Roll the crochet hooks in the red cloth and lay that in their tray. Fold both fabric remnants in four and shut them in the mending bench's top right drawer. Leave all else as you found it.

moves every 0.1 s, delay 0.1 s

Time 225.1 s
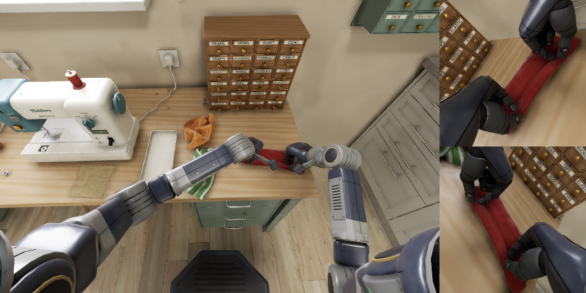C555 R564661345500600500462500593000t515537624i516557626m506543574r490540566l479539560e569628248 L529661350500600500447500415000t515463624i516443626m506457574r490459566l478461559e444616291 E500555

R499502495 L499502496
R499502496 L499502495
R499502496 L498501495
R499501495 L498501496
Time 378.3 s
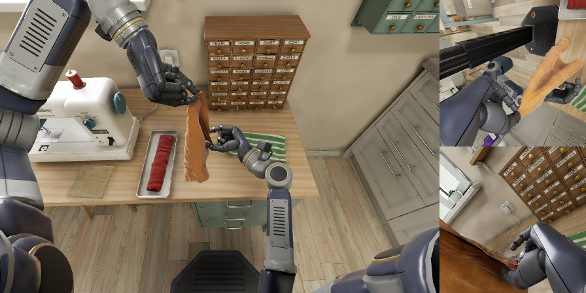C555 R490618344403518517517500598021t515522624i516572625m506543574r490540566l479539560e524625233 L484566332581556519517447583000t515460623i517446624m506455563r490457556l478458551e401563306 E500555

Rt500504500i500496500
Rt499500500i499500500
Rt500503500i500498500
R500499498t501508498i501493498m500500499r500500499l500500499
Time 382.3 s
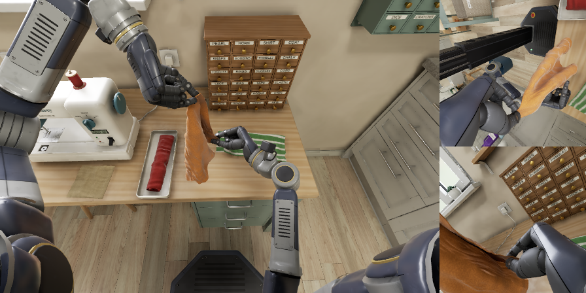C555 R495618343406528519518494598000t513540624i517551626m507545563r489543556l478542551e526626233 L483567333581556519517447583000t515460623i517446624m506455563r490457556l478458551e400565306 E500555

R523493495504500487500 L498506500
R523491495504500487500 L497507500
R522489495504501487500 L497507500
R521488495505501486500 L498507500e497503497
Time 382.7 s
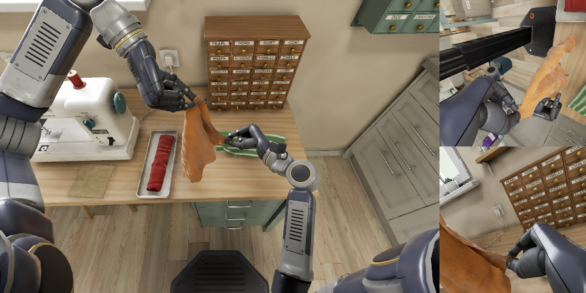C555 R505615341413544522517485597000t513540624i517551626m507545563r489543556l478542551e530627234 L481571333581556519517447583000t515460623i517446624m506455563r490457556l478458551e400567305 E500555

R520488495505500486500 L498507500e497503497
R519486495504500486500 L497507500e497503497
R519484495504501486500 L497507500
R517483495505501486500 L497507500
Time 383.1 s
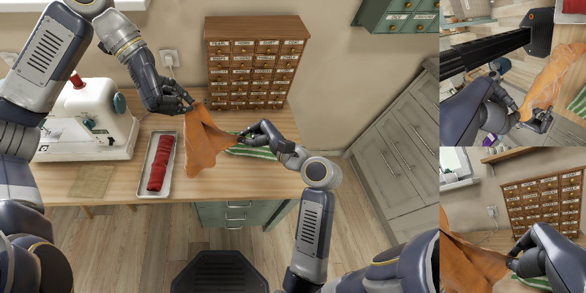C555 R514610340424560526513475596000t513541624i517551626m507545563r489543556l478542551e538629237 L480574334581556519517447583000t515460623i517446624m506455563r490457556l478458551e398569303 E500555

R515483495505500486500 L497508500
R514481495505500486500 L497508500
R512479495505501485500 L497507500
R510478495504501485500e558494525 L497507500
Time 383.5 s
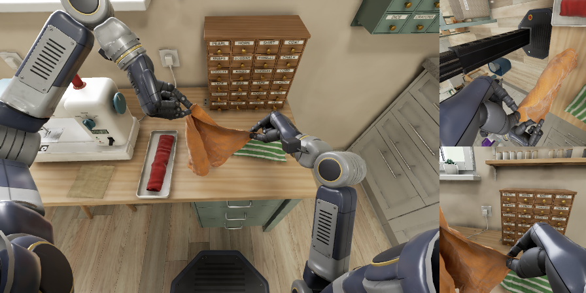C555 R522603338439573531508466594000t512541624i517551626m507545563r489543556l478542551e552631242 L479578334581556519517447583000t515460623i517446624m506455563r490457556l478458551e397571302 E500555

R508478495504500486500e558488531 L497507500
R506478495505500486500e551484535 L497508500
R503476495505501486500e543480540 L497508500
R501477496504501487500 L497507500
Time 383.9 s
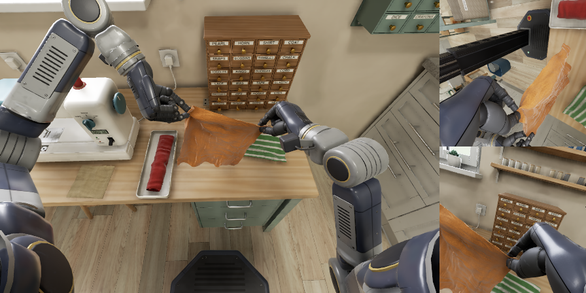C555 R526594337457582537500459591000t512541624i517551626m507545563r489543556l478542551e575626255 L477581335581556519517447583000t515460623i517446624m506455563r490457556l478458551e396574301 E500555

R500479496504501488500 L497506500
R500484496503500490500 L498504500
R500488497502500493500 L499502499
R500493498 L499501499
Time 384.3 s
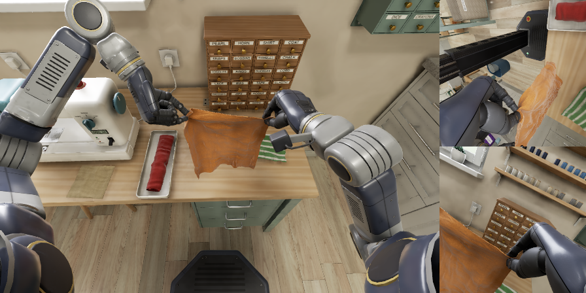C555 R527586335472586543494454589000t512541624i517551626m507545563r489543556l478542551e586616272 L476584335581556519517447583000t515460623i517446624m506455563r490457556l478458551e396575300 E500555

R500497499501500499500
hold
hold
hold
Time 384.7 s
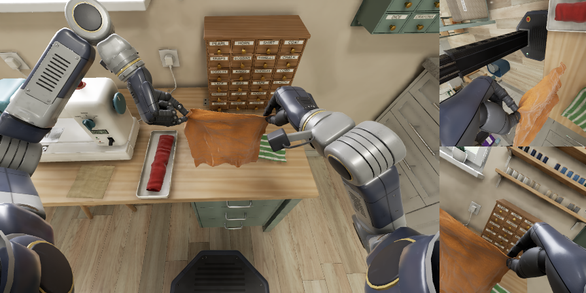C555 R527584335475586544492453588000t512541624i517551626m507545563r489543556l478542551e588614275 L475584335581556519517447583000t515460623i517446624m506455563r490457556l478458551e396576299 E500555

hold
hold
hold
hold
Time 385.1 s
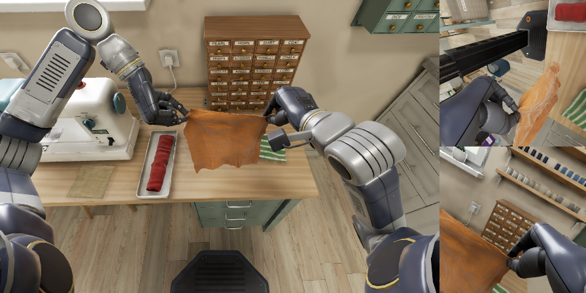C555 R527584335475586544492453588000t512541624i517551626m507545563r489543556l478542551e587614275 L475584335581556519517447583000t515460623i517446624m506455563r490457556l478458551e396576299 E500555

hold
hold
hold
hold
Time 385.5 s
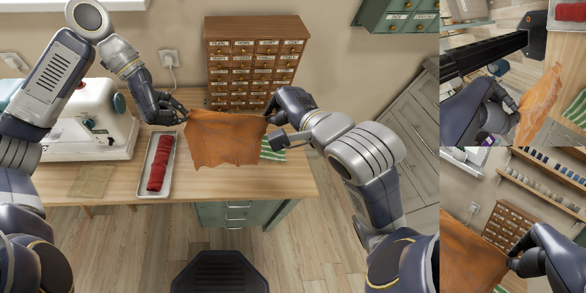C555 R527584335475586544492453588000t512541624i517551626m507545563r489543556l478542551e587614275 L476584335581556519517447583000t515460623i517446624m506455563r490457556l478458551e396576299 E500555

hold
hold
hold
hold
